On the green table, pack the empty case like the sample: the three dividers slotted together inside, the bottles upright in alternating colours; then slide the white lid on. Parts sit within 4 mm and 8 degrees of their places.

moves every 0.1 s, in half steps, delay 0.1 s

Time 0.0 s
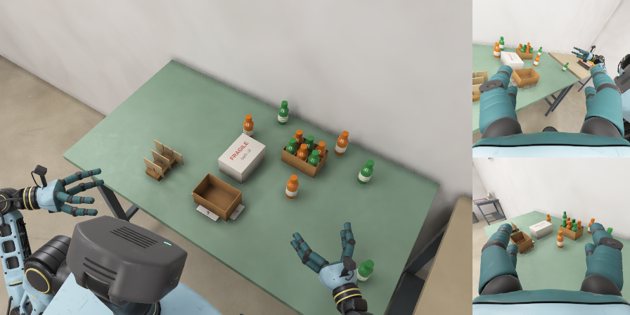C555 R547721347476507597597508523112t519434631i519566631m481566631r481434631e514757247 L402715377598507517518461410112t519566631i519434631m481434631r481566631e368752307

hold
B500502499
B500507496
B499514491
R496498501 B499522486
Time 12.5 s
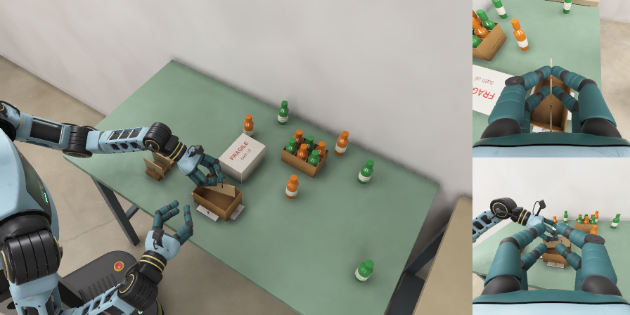C555 R458721365534507594594508465014t519485631i519515631m481515631r481485631e375757301 L479751408576557470464499407000t519507630i519494631m481492631r481508631e366744441

L497514500
L497512500
hold
hold
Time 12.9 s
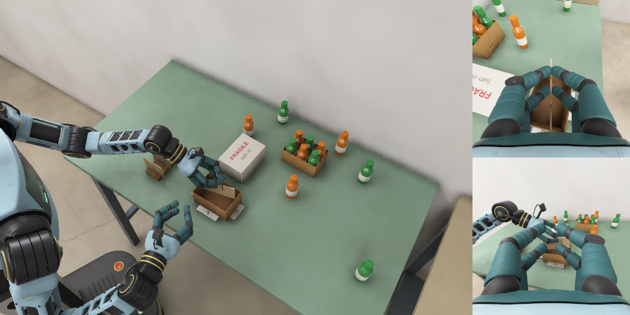C555 R458721365534507594594508465014t519485631i519515631m481515631r481485631e375757301 L479753408576557470464499407000t519507630i519494631m481492631r481508631e365745440

hold
hold
L497502500500512500500
L497508500500526500500
L497516503500534500500
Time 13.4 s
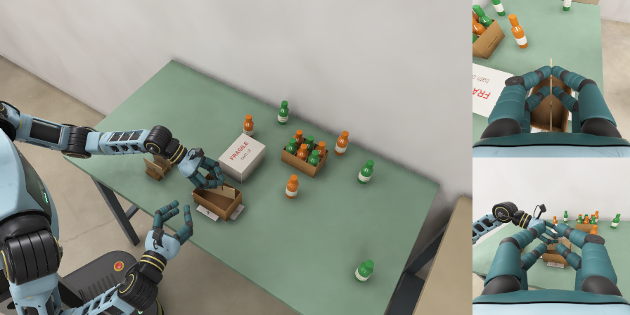C555 R458721365534507594594508465014t519485631i519515631m481515631r481485631e375757301 L479754407575557468461499408000t519507630i519494631m481492631r481508631e366744442

L498524504500536500500
L497534503499526498500
L497542500
L497546500
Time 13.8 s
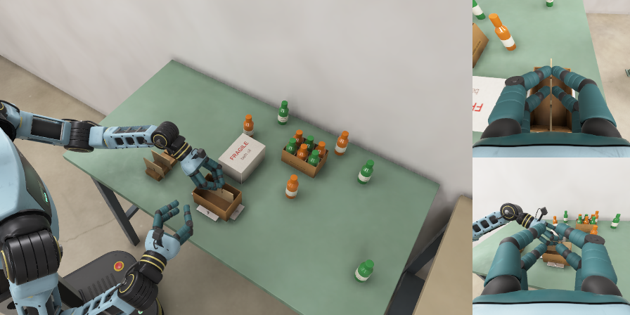C555 R458721365534507594593508465014t519485631i519515631m481515631r481485631e375757301 L479759407568557454445500417000t519507630i519494631m481492631r481508631e367742444

L496544501
L496536501
L496526501
hold
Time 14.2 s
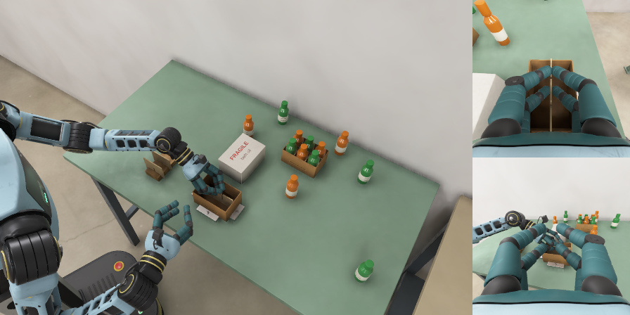C555 R458721365534507594593508465014t519485631i519515631m481515631r481485631e375757301 L479766407568557453444499417000t519507630i519494631m481492631r481508631e366743444

hold
L498502501
hold
hold
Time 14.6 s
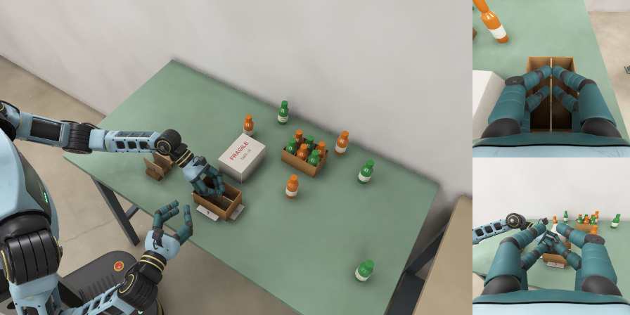C555 R458721365534507594594508465014t519485631i519515631m481515631r481485631e375757301 L479767407568557453444499417000t519507630i519494631m481492631r481507631e366743443

hold
Lt500499499i500502498m500504498r500497498
L497500500t500503500i500498499m500499499r500501499
Lt500507501i500493501m500494500r500506500
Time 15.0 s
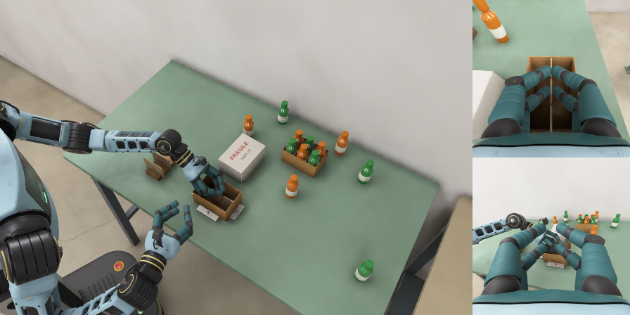C555 R458721365534507594594508465014t519485631i519515631m481515631r481485631e375757301 L479767407568557454444499417000t519508630i519493630m481492631r481508631e366743443

Lt500507501i500492501m500493500r500507500
hold
hold
Lt500501500
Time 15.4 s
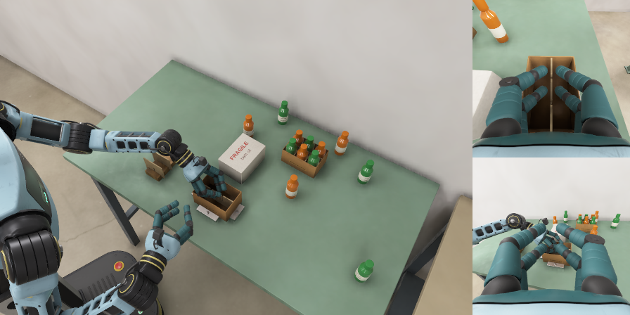C555 R458721365534507594594508465014t519485631i519515631m481515631r481485631e375757301 L479767407568557454444499417013t519515631i519486631m481485631r481515631e366743443

hold
R496502511499496498500
R493506526495490497500
R491512549489482496500 L497490500e503502495
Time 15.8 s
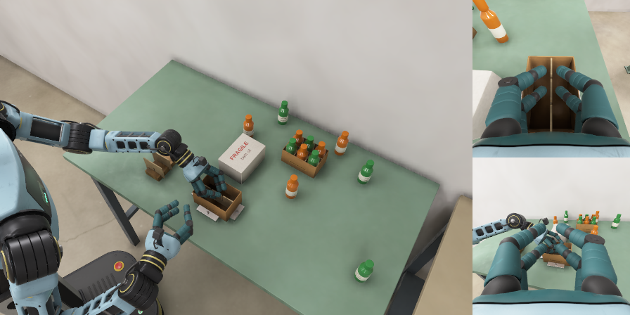C555 R458722367532508594594507467014t519485631i519515631m481515631r481485631e377757300 L479767407568557454444499417014t519515631i519485631m481485631r481515631e366743443

R488520570485474494500 L498476501
R488526586481466493500 L499456511500496500500
R487530597478462490500 L501438533500488500500
R487530602478460490500 L505426559500484500500
